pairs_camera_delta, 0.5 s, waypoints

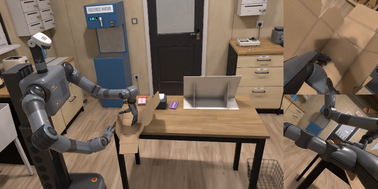R -221 316 1509, 18 57 80, 12 -82 56, 96, tips 124 2 33, 33 143 96, 6 152 101, -21 141 101. L -111 173 1630, -60 61 52, -75 -66 -10, 96, tips 17 13 122, 29 -110 122, 6 -108 124, -18 -107 121. Base. Camera 1725, -8 -89 -44

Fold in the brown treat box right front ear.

R: position x=+60 y=+1 z=-6 rotation rx=-3.8 ry=+0.4 rz=+1.0 thumb thumb_x=+0 thumb_y=-1 thumb_z=-1 index index_x=+0 index_y=+0 index_z=+0 middle middle_x=+0 middle_y=+0 middle_z=+0 ring ring_x=-1 ring_y=+3 ring_z=-3 | L: position x=+0 y=+10 z=+6 rotation rx=+0.4 ry=-0.8 rz=+2.0 thumb thumb_x=+0 thumb_y=+0 thumb_z=+0 index index_x=+0 index_y=+0 index_z=-1 middle middle_x=+0 middle_y=-19 middle_z=-6 ring ring_x=+0 ring_y=-1 ring_z=+0 | base forward=+0 left=+0 turn_left=+0.0
